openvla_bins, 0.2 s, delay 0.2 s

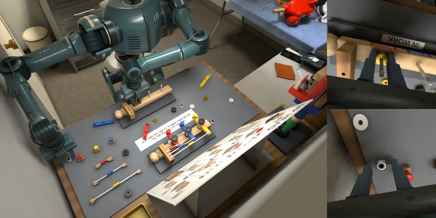R -384 195 843, -2 60 80, 82 -45 36, 36. L -126 -31 976, -1 59 80, 82 -45 35, 21. Base. Camera 1699, 2 -59 -80

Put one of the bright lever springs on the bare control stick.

128 130 131 128 128 128 83 128 128 128 128 128 128 0 128 128 128
